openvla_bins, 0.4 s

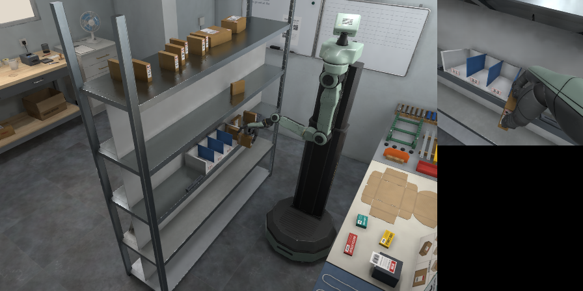R 213 -49 2330, -36 87 35, -85 -46 26, 62, tips 10 14 150, 27 50 77, 5 140 148, -13 45 71. Base. Camera 1440, 1 -81 -58

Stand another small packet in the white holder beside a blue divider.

102 117 140 118 136 128 104 128 128 128 128 128 128 128 128 128 128 128 128 128 128 128
